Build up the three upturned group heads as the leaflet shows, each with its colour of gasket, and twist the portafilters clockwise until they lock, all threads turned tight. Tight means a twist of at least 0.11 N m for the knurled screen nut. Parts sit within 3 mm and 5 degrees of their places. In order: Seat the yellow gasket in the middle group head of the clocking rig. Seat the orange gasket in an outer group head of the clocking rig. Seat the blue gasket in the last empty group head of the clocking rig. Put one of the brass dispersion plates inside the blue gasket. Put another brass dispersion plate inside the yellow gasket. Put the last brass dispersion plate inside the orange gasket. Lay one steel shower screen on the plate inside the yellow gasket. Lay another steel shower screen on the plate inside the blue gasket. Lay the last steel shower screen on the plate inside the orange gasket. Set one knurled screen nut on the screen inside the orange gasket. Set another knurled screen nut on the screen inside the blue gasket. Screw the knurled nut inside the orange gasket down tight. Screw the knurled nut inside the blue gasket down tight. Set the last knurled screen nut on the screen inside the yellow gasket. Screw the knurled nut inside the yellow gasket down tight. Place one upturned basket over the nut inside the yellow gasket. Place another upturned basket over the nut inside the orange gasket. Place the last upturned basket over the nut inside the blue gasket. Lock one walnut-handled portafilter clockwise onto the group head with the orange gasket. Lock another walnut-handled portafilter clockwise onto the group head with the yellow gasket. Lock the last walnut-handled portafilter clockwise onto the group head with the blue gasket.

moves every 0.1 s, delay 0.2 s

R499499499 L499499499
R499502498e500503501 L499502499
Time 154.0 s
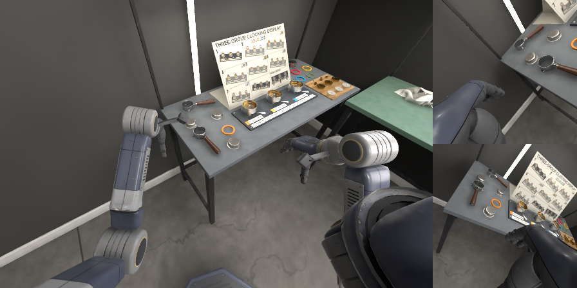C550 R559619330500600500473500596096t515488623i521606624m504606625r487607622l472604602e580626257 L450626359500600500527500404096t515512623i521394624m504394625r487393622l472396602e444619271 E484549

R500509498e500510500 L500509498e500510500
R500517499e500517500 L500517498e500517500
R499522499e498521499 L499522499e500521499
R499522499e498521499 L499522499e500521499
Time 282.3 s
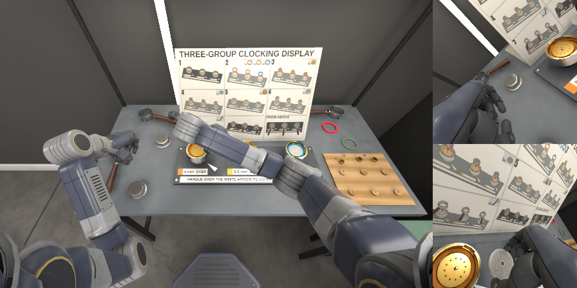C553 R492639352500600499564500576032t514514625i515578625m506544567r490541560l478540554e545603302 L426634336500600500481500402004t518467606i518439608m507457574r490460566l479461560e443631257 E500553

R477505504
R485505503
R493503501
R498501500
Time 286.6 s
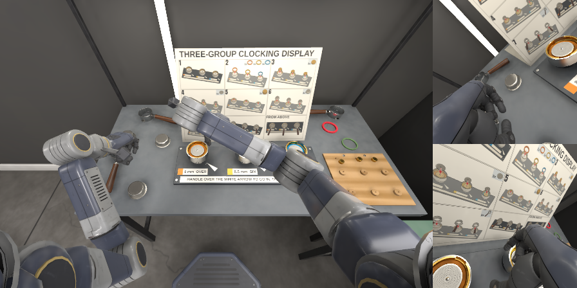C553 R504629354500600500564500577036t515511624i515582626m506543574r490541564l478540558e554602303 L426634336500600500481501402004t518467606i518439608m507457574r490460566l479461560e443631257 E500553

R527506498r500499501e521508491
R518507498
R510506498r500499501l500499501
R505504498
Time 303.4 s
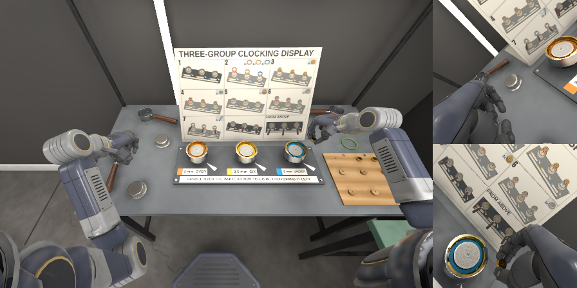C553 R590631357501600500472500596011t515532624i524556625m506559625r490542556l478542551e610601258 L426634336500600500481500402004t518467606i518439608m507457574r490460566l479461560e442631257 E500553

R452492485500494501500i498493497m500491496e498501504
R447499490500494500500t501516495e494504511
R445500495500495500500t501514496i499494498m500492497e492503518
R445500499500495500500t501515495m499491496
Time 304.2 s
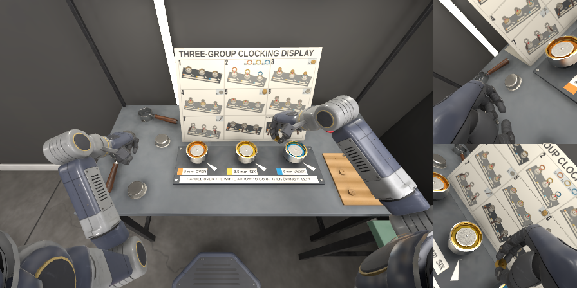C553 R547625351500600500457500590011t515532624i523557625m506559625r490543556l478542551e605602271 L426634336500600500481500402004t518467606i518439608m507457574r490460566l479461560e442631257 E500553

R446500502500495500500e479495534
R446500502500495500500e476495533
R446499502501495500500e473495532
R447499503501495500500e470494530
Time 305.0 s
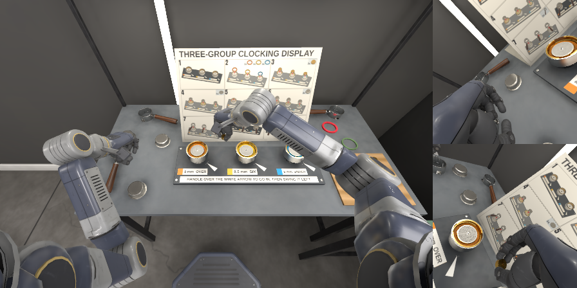C553 R500627354501600499443501582011t515532624i523556625m506559625r490543556l478542551e582596299 L426634336500600500481500402004t518467606i518439608m507457574r490460566l479461560e443631257 E500553

R460521501501496501500t501516495m500490496e471502509
R473524501501496501500
R484525500501497501500
R493521499500498501500
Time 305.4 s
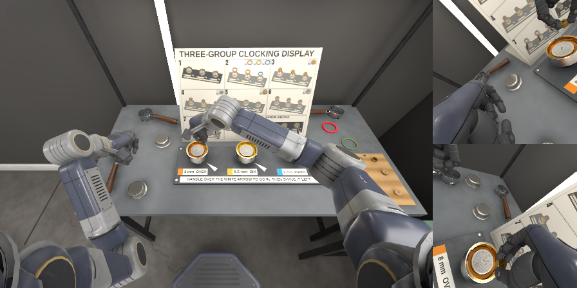C553 R482636355501600500438501578011t515532624i524556625m507559625r490543556l478542551e570597303 L426634336500600501481501402004t518467606i518439608m507457574r490460566l479461560e443631257 E500553

R498514499t501514496i499495498m499491496
R500506500501499500500t501512497i499496498m499492496
R501502499t501511497
hold
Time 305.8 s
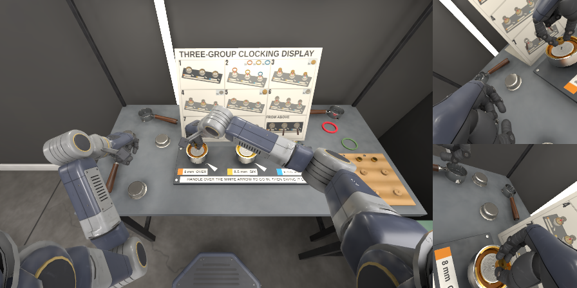C553 R479643355500600500436500577011t515532624i524556625m506559625r490543556l478542551e567600302 L426634336500600500481501402004t518467606i518439608m507457574r490460566l479461560e443631257 E500553

R501499499m500493497
hold
hold
R501499499
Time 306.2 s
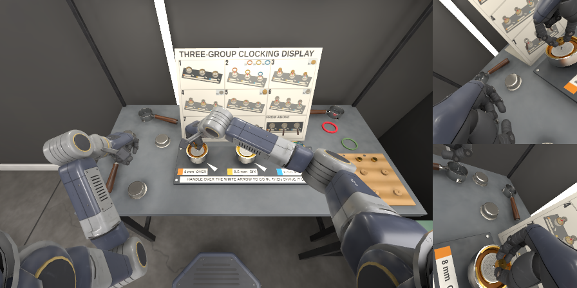C553 R480643355500600500436500577011t515531624i524556625m506559625r490543556l478542551e567600302 L426634336500600500481501402004t518467606i518439608m507457574r490460566l479461560e443631257 E500553

R502499499
hold
hold
hold
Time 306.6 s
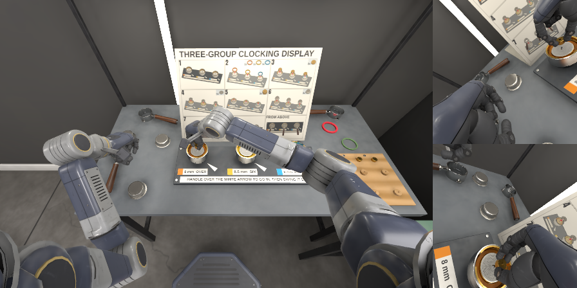C553 R480643355500600500436500577011t515531624i524556625m506559625r490543556l478542551e568600302 L426634336500600500481501402004t518467606i518439608m507457574r490460566l479461560e443631257 E500553

R499502498
R499505498
R499507498
R500507499
R500506499
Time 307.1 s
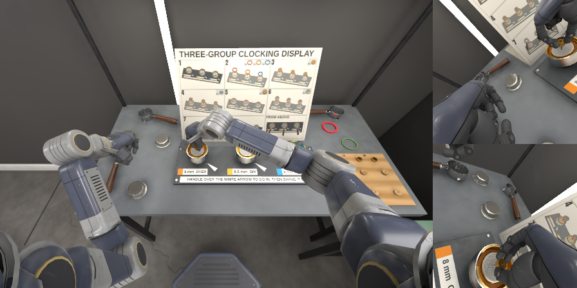C553 R479645355501600500436500577011t515531624i524556625m506559625r490543556l478542551e567601301 L426634336500600500481501402004t518467606i518439608m507457574r490460566l479461560e443631257 E500553

R501505499
R501504498
R501502499
R500501499
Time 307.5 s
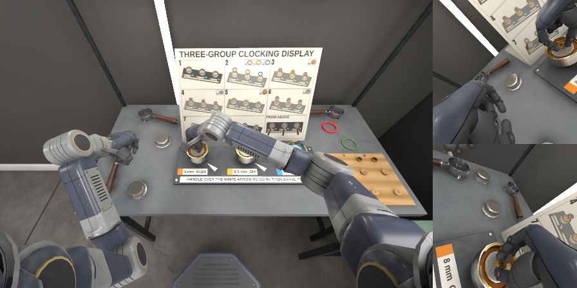C553 R479647355500600500436500577011t515531624i524556625m506559625r490543556l478542551e567602301 L426634336500600500481501402004t518467606i518439608m507457574r490460566l479461560e443631257 E500553

hold
hold
R501500499499502500500
R501500499499506500500
R500500499500518500500e493503500
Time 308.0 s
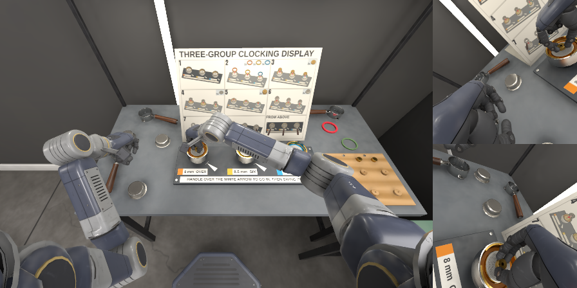C553 R479648355500600500436500577011t515532624i524556625m506559625r490543556l478542551e567602301 L426634336500600501481501402004t518467606i518439608m507457574r490460566l479461560e443631257 E500553

R500500499500530500500
R500500499500541500500t500513496i499496499m499491496
R500500499500550500500t500515495i499495498e461501503
R500500500501554500500t501516495i499494498m499490495
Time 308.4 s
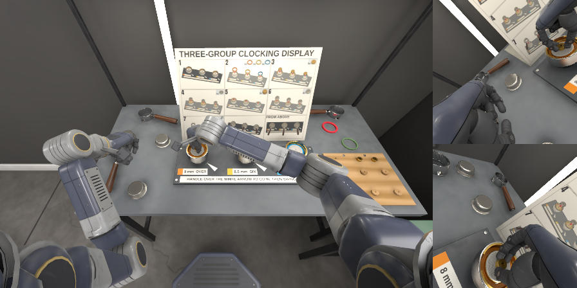C553 R479647355500600499465501594011t515532624i524556625m506559625r490543556l478542551e560604301 L426634336500600500481500402004t518467606i518439608m507457574r490460566l479461560e443631257 E500553

R500500500501555499500
R501499500500555500500e444485503
R501499500500551500500t502516495
R500499499500531499500
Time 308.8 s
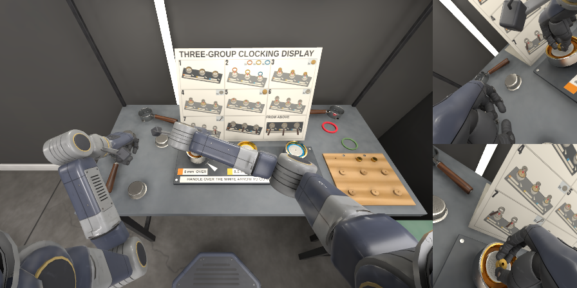C553 R480648356500600500544501590010t514532624i524555625m505559624r490543556l478542551e538601302 L426634336500600501481501402004t518467606i518439608m507457574r490460566l479461560e443631257 E500553

R500499499500511500500
hold
R501499499500500500500
R500499499t503512497i499496499m500492497
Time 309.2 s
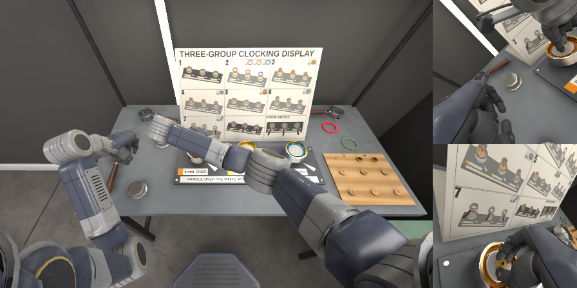C553 R480648356500600500575500566010t513532624i524555625m505559625r490543556l478542551e530597302 L426634336500600500481500402004t518467606i518439608m507457574r490460566l479461560e443631257 E500553

Rt501504499i500499500m500497499
Rt500499500i500501500m500501500
Rt500498500i500502500m500502500
Rt500497500i500503500m500503500
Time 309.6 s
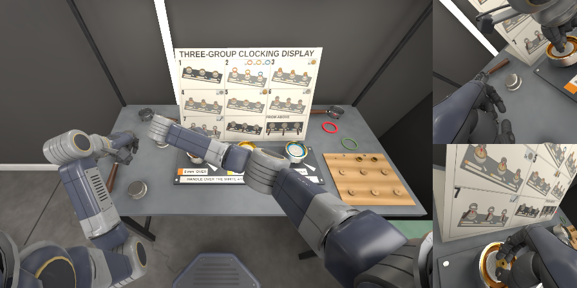C553 R480648356500600500575500566013t513531624i524557625m505561625r490543556l478542551e529597302 L426634336500600500481501402004t518467606i518439608m507457574r490460566l479461560e443631257 E500553

Rt500496500i500504500m500504500
Rt501495500i500509500m500506500r500500503l500498504
Rt501498500m501505500r500499503l500499503
Ri499506500m501502500r500498507l501498506
Rt501500500r500499503
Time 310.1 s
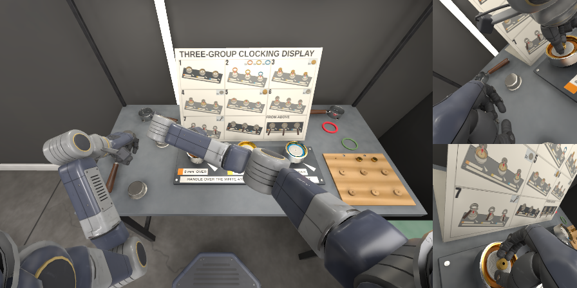C553 R479648356500600500575500566025t514526624i524565625m505567625r490542558l478540554e529597302 L426634336500600500481501402004t518467606i518439608m507457574r490460566l479461560e443631257 E500553

Rl500500503
R501499499r500500502l500500502
R501497499r500500503l500500502
R501491499r500500502
R503484499r500500502
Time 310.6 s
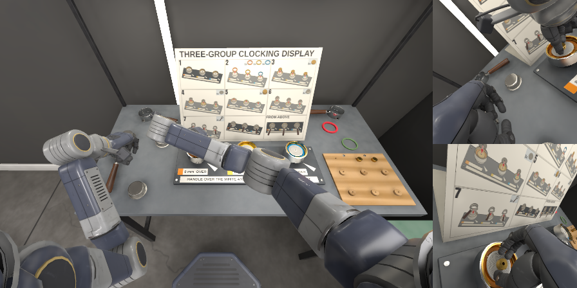C553 R480647356500600500575500566026t515526624i523567625m506567625r490541562l478540558e529597302 L426634336500600500481501402004t518467606i518439608m507457574r490460566l479461560e443631257 E500553

R509476497500498500500
R517472496500495500500
R531475495500494500500r500499501
R543479493500494500500r500499501e544508504
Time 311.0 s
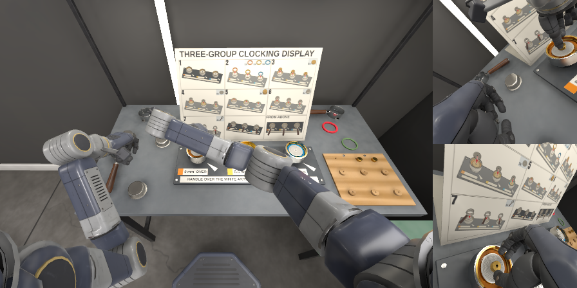C553 R482639355500600500573500568026t515526624i523567625m506567625r490541565l478539559e534597304 L426634336500600500481501402004t518467606i518439608m507457574r490460566l479461560e443631257 E500553

R549485492500493500500e549510499
R551492491500493500500e550513492
R552496491499493500500e549514487
R552497491499493500500e547513483
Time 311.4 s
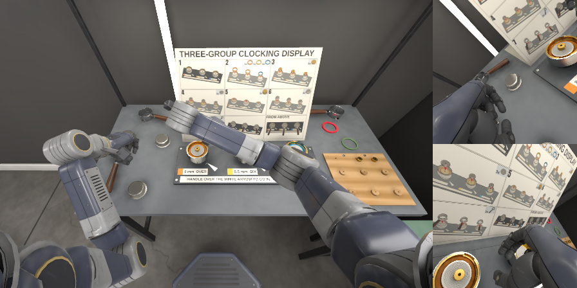C553 R500631352500600500566500575026t515526624i523567625m506567625r490540566l478539559e555602302 L426634336500600501481501402004t518467606i518439608m507457574r490460566l479461560e443631257 E500553

R551498491500493499500e546511479
R551500491500493499500e544510474
R552500491500494500500e542509470
R552500492500494500500e540508467
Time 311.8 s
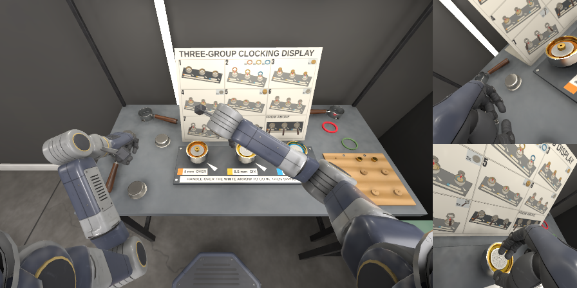C553 R523630349500600500557500582026t515526624i523567625m506567625r490540566l478539559e576607293 L426634336500600500481501402004t518467606i518439608m507457574r490460566l479461560e443631257 E500553

R551500492500493500500e536507464
R551500491499493500500e533505461
R552499491500493499500e529503459
R552499491500493499500e525502457
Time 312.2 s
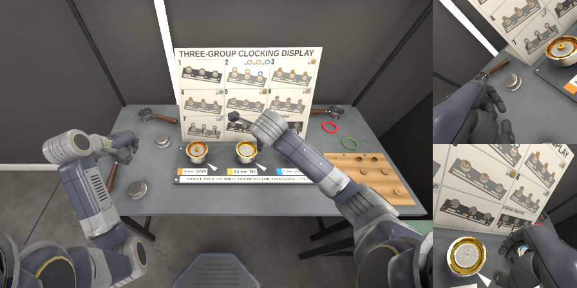C553 R545630345499600500548500588026t515526624i523567625m506567625r490540566l478539559e592610276 L426634336500600500481501402004t518467606i518439608m507457574r490460566l479461560e443631257 E500553

R551499491500494500500e521501458
R551500491500494500500e518499460
R551500491500493500500e515497462
R552499492500493500500e512495464
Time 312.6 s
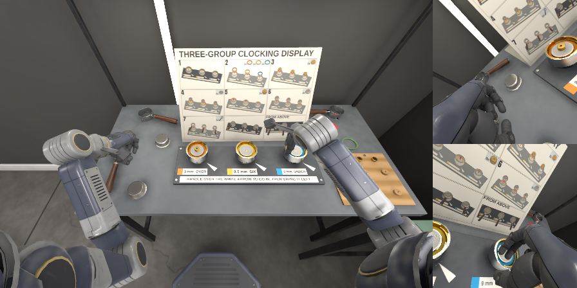C553 R568630342500600500539500592026t515526624i523567625m506567625r490540566l478539559e602611257 L426634336500600500481501402004t518467606i518439608m507457574r490460566l479461560e442631258 E500553

R552499492500493500500e509494468
R551501491500493500500e508493472
R547502491500494500500e507493477
R543502492500495500500e506493482
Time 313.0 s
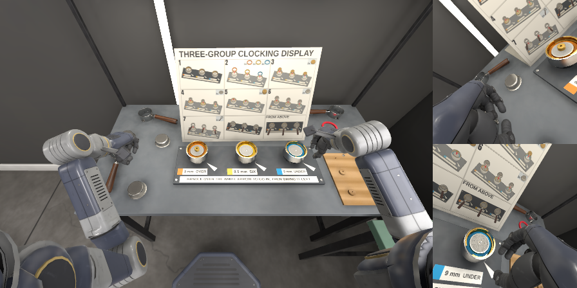C553 R591631339500600500528501596026t515526624i523567625m506567625r490540566l478539559e606609243 L426634337500600501481501402004t518467606i518439608m507457574r490460566l479461560e442631258 E500553

R536503494500495499500e504494487
R528504495501496499500e503496491
R519505496501497500500
R512505497500498500500
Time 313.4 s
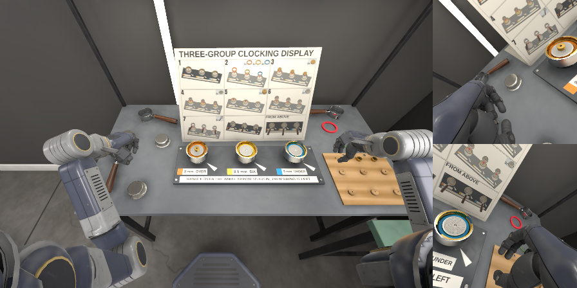C553 R609632336500600499520501598026t515526624i523567625m506567625r490540566l478539559e608606236 L426634337500600501481501402004t518467606i518439608m507457574r490460566l479461560e442631258 E500553

R506503498
hold
hold
hold
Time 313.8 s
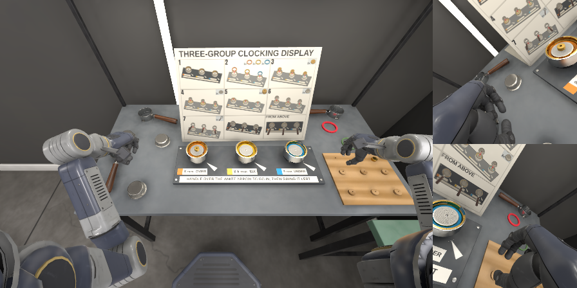C553 R614634335500600500518500598026t515526624i523567625m506567625r490540566l478539559e608606235 L426634337500600500481501402004t518467606i518439608m507457574r490460566l479461560e442631258 E500553

hold
R498499499
R497499499
hold
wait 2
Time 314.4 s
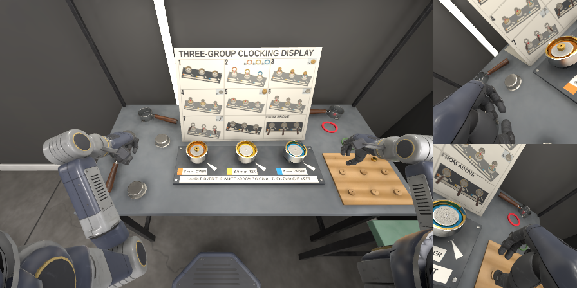C553 R613634335500600500518500598026t515526624i523567625m506567625r490540566l478539559e608606235 L426634337500600500481501402004t518467606i518439608m507457574r490460566l479461560e442631258 E500553

B502496500
B507486500
B514472500
B519461500
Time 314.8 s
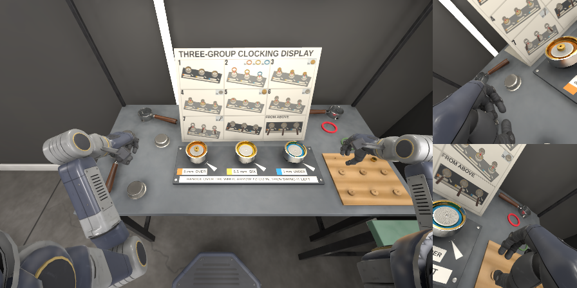C553 R614633335500600500518500598026t515526624i523567625m506567625r490540566l478539559e610606236 L427634337501600501481501402004t518467606i518439608m507457574r490460566l479461560e444631259 E500553

B522454500
B523453501
B521458501
B516468500
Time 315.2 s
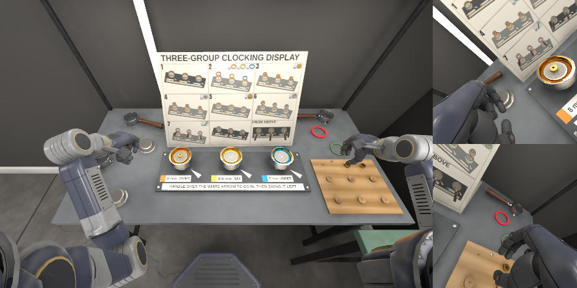C553 R613634335500600500518501598026t515526624i523567625m506567625r490540566l478539559e607606235 L426634337500600500481500402004t518467606i518439608m507457574r490460566l479461560e441631258 E500553

B509482500
hold
hold
R497498498
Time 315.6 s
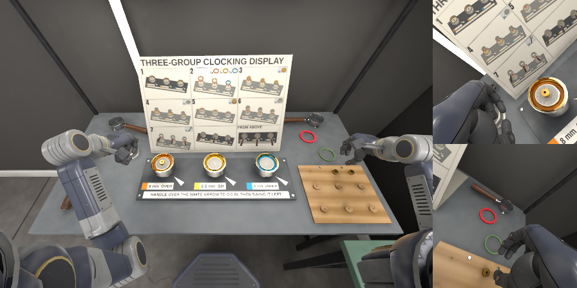C553 R612634334500600500518501598026t515526624i523567625m506567625r490540566l478539559e606606234 L425634336500600500481500402004t518467606i518439608m507457574r490460566l479461560e440631257 E500553

hold
hold
hold
hold
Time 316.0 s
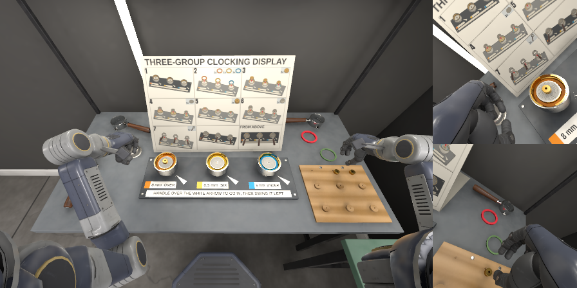C553 R613634335500600500518500598026t515526624i523567625m506567625r490540566l478539559e609606235 L426634337500600500481501402004t518467606i518439608m507457574r490460566l479461560e443631258 E500553

hold
hold
hold
Lt500501501i499499502m500500501
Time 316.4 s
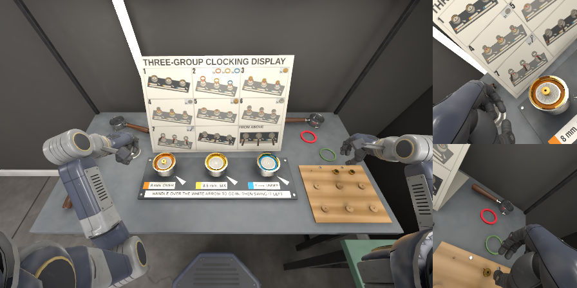C553 R613634335500600500518500598026t515526624i523567625m506567625r490540566l478539559e608606235 L426634337500600501481501402004t518467606i518439608m507457574r490460566l479461560e442631258 E500553

Lt500506507i499491510m499499510
Lt500522517i500476517m498489531
Lt500536517i503463514m497462547
Lt499535510i504465505m500442539
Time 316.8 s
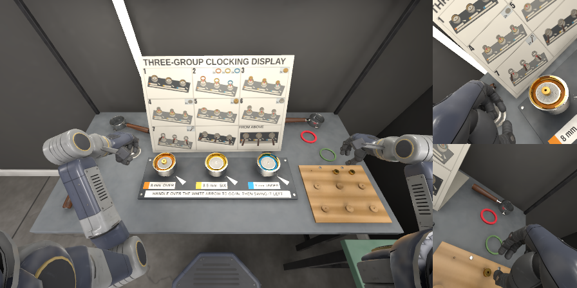C553 R613634335500600500518500598026t515526624i523567625m506567625r490540566l478539559e608606235 L426634337500600500481500402017t518474614i517429619m506456586r490460566l479461560e442631258 E500553

Lt498525500i506480499m502454520
Lt498512498m502473503
Lm501488500
Li501499500
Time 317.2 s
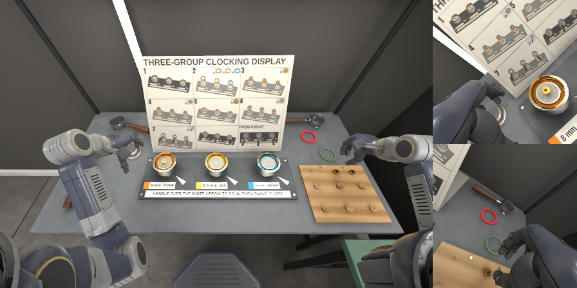C553 R613634335500600500518500598026t515526624i523567625m506567625r490540566l478539559e608606235 L426634337500600500481501402096t516511623i523395624m506401626r490460566l479461560e442631258 E500553

hold
hold
R503502499500498500500t500498500i500502500m500502500 L502500500500496500500t500490501i500508501m500504499
R508505499500495500500 L505501500500491500500t500483501i500512501m500512499
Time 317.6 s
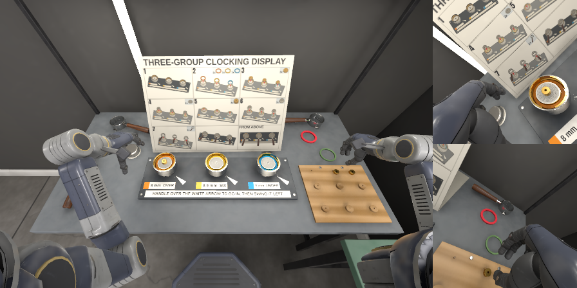C553 R613634335500600500518500598026t515526624i523567625m506567625r490540566l478539559e608606235 L426634337500600500481501402096t515512623i524394624m506394626r490460566l479461560e442631258 E500553

R514508499500491500500m500502500 L509501500500486500500i500512501m500511500
R518511499501487500500 L512501501500481500500t499487500i500506499m500513500
R522514500501485500500 L515502502500475500500t499486500i500507499m500513500
R524516500500483500500 L518503503500472500500t500485500i500509499m500512500
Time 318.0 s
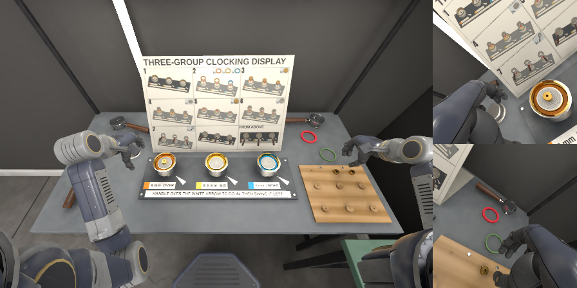C553 R619638335500600500505500600030t515524624i523569625m506569625r490540566l478539559e609605235 L430635337500600500502500400073t515495624i524408626m506407625r490460566l479461560e444632254 E500553

R524516500500483500500 L519504503500471500500t500486500i500510499m500512500
R523515500501484499500 L518503503500470500500t500490500i500512500m500512500
R517514499501486499500 L518503503500469500500t500499500i500513500m500512500
R513512499501489500500 L517503503500470500500t500499500i500512500m500505500
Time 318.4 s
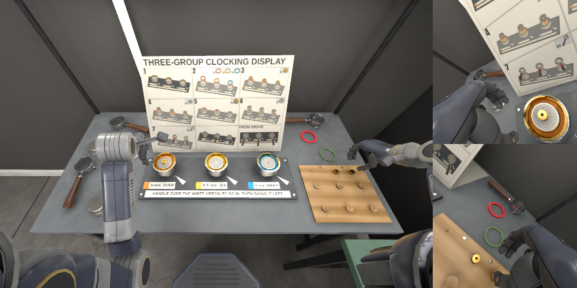C553 R629645336500600500480500598030t515524624i523569625m506569625r490540566l478539559e611602239 L438636339500600500544500410043t515479624i524419625m506422625r490460566l479461560e446632253 E500553

R508509499500492500500 L516504502500472500500t500498500i500505500m500504500
R504506499500495499500 L514505501500474500500t500497500i500503500
L512505501500478500500t501500500i500500501m500501500
R499500499500499500500 L509504501500482500500t501496499i500504499m500503499r500500499l500500499
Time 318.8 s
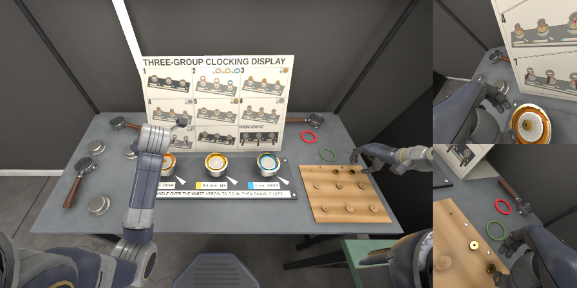C553 R634650335500600500467500594030t515524624i523569625m506569625r490540566l478539559e612601243 L445638340499600500578500437032t515477624i524430625m506430625r490460566l479461560e449631260 E500553

L505504500500487499500t500499500i500501500m500501500r500500501l500500499
L502504500500492499500t500494499i500502499m500503499r500500499
L500502500500496500500t499500500m500499500r500500501l500500501
Lt500501500i500499500l500500501
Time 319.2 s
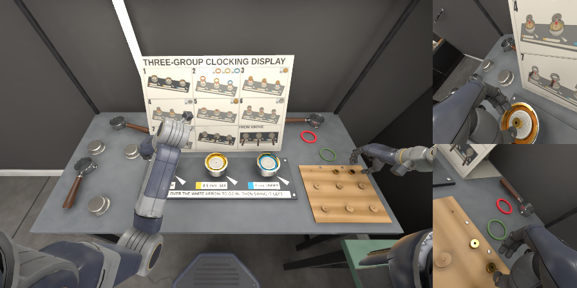C553 R634650336500600500466500594030t515524624i523569625m506569625r490540566l478539559e612601243 L449640341500600500589500455028t515474624i524432625m506432625r490460566l479461559e451629265 E500553

Lt500503501m500499501
hold
R499500499
R500504499
R500509499e500500501
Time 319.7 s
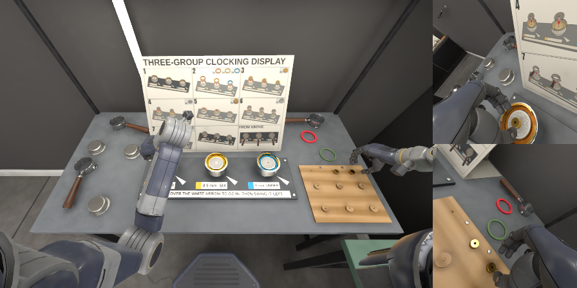C553 R634650336500600500466500594030t515524624i523569625m506569625r490540566l478539559e612601243 L449640341500600500590500456030t515476625i524431625m506431625r490460566l479461560e451629265 E500553

R499513500500500499500
R499514499
R499513499
R500510499
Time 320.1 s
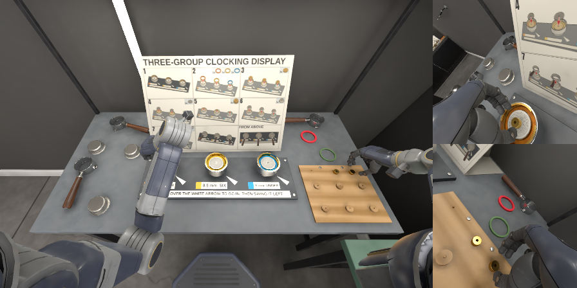C553 R634656336500600500466500594030t515524624i523569625m506569625r490540566l478539559e611602243 L449640341500600500590500456030t515476625i524431625m506431625r490460566l479461560e451629265 E500553

R499507499
R499505499
R499503499
hold
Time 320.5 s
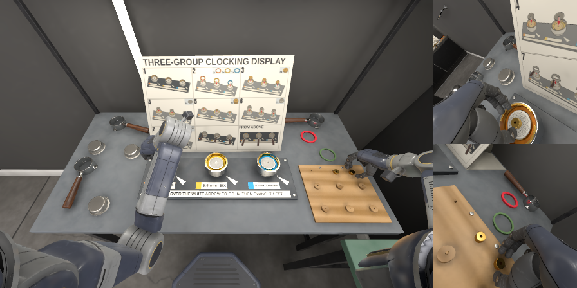C553 R634660336500600500466500594030t515524624i523569625m506569625r490540566l478539559e610604244 L449640341500600500590500456030t515476625i524431625m506431625r490460566l479461560e451629265 E500553

hold
Rt500504500i500496500m500496500
Rt500505500m500495500
Ri500495500
Rt500504500i500495500m500495500
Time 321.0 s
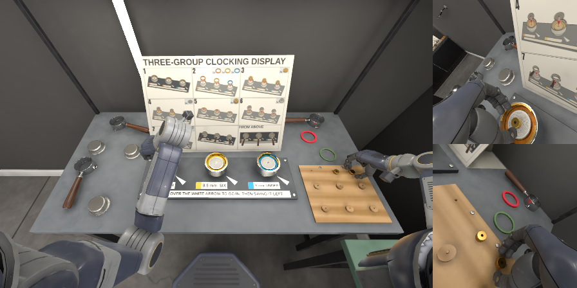C553 R634660336500600500466500594026t515526624i524567625m506567625r490540566l478539559e610604244 L449640341500600500590500456030t515476625i524431625m506431625r490460566l479461560e451629265 E500553

Rt500503500i500495500m500495500
Rt500503500i500495500m500495500
Rt500503500i500495500m500495500
Rt500499500i500500499m500495500
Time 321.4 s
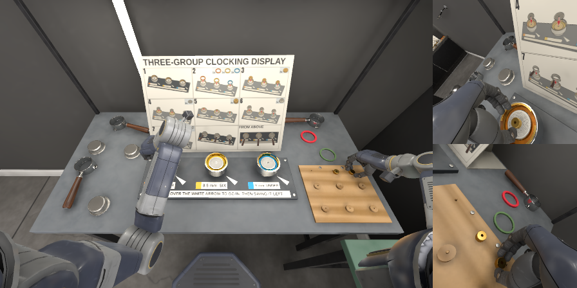C553 R634660336500600500466500594016t515531624i524561625m506561625r490540566l478539559e610604244 L449640341500600500590500456030t515476625i524431625m506431625r490460566l479461560e451629265 E500553

Rt500502499i500498499m500499499
Rt501510497i499496498m500497498r500500499l501500499
Rt502514496i499494498m500497497r500500497l501500497
Rt501511497i499495499m500497498
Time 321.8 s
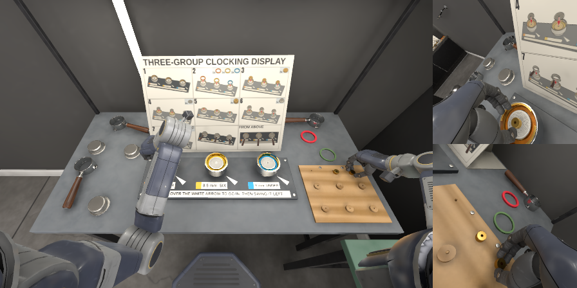C553 R634660336500600500466500594014t515530624i524560625m506558625r490540566l478539559e610604244 L449640341500600500590500456030t515476625i524431625m506431625r490460566l479461560e451629265 E500553

Rt501511497i499494498m500495498r500500497
Rr500500497l500500498
Rl500500498
Rt501511497r500500497l500501498
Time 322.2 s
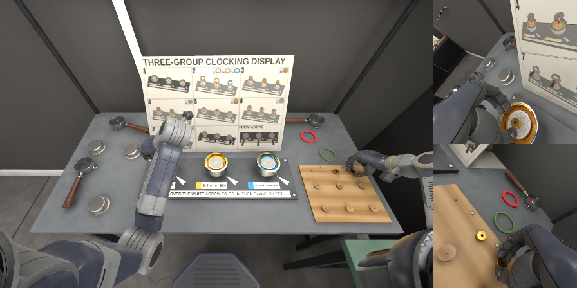C553 R634660336500600500466500594012t515532624i524559625m507559625r490540562l479539556e610604244 L449640341500600500590500456030t515476625i524431625m506431625r490460566l479461560e451629265 E500553

Rt501512497r500500497l500501498
R499498499m499495498l500501498
R499497499r500501498l500501498
R499494499l500501498
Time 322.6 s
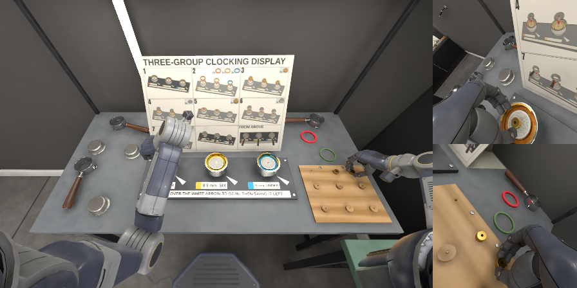C553 R634660336500600500466500594011t515532624i524559625m507559625r490540559l479540553e610604244 L449640341500600500590500456030t515476625i524431625m506431625r490460566l479461560e451629265 E500553

R499489499
R498483499i499493498r499501499
R494476499500499500500
R487470500500498500500e507490495
